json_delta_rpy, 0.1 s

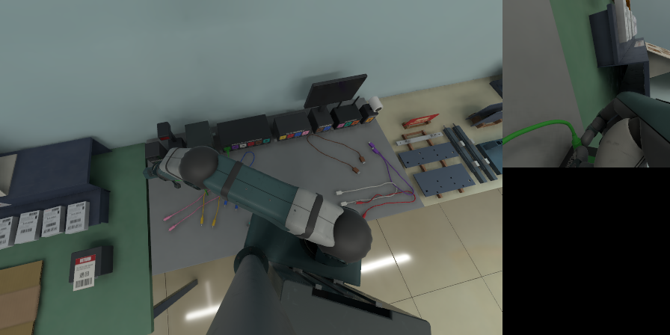R 199 702 39, 53 25 -81, -50 86 -6, 1, tips 19 33 108, 19 52 109, 7 45 62. Base. Head 15 69. Camera -6 188 903, 35 9 -93, 25 -97 0

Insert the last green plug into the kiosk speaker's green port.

{"arm": {"position": {"x": 0.3, "y": 0.4, "z": -0.2}, "rotation": {"roll": -1.0, "pitch": 0.1, "yaw": 0.3}, "grip": 0.00}}
